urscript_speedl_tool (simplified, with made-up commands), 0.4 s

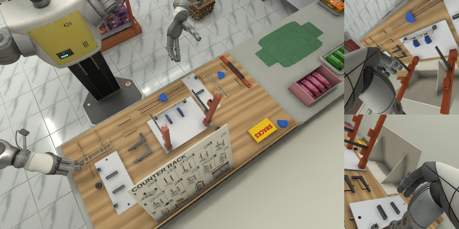R -410 740 98, 39 92 0, 88 -38 -29, 57, tips 13 14 134, 26 87 136, 6 88 136, -11 44 72. L 48 567 511, 38 16 -91, 67 -73 15, 104, tips 9 10 133, 25 -112 135, 7 -113 136, -11 -113 131. Base. Camera 1701, -2 92 38, 100 2 0

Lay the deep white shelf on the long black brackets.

right: speedl(in_tool([0.000, 0.000, 0.000, 0.00, 0.00, 0.00]), a=5)
right: rq_move(115)
right: set_thumb([0.000, 0.000, 0.000])
right: set_index([0.000, 0.000, 0.000])
right: set_middle([0.000, 0.000, 0.000])
right: set_ring([0.000, 0.000, 0.000])
left: speedl(in_tool([-0.024, 0.008, 0.005, -0.03, -0.06, -0.13]), a=5)
left: rq_move(0)
left: set_thumb([0.000, 0.000, 0.000])
left: set_index([0.000, 0.000, 0.000])
left: set_middle([0.000, 0.000, 0.000])
left: set_ring([0.000, 0.000, 0.000])
set_base([0.000, 0.000, 0.000])
